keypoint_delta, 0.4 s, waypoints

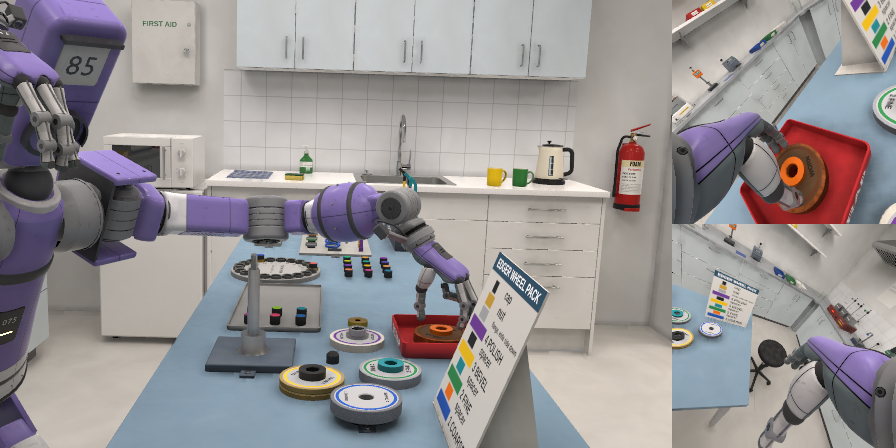R -335 64 779, 0 100 0, 88 0 -48, 96, tips 15 -12 123, 21 106 124, 4 106 125, -13 107 122. L 207 377 1246, 0 100 0, -88 0 48, 64, tips 15 -6 125, 24 -85 126, 6 -86 126, -10 -40 66. Base. Camera 427, 1 17 99, 100 -3 0

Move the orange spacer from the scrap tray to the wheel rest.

R500500500 L500508500509500496491500505t501490499i499505499m500506499r500499499 B500500500
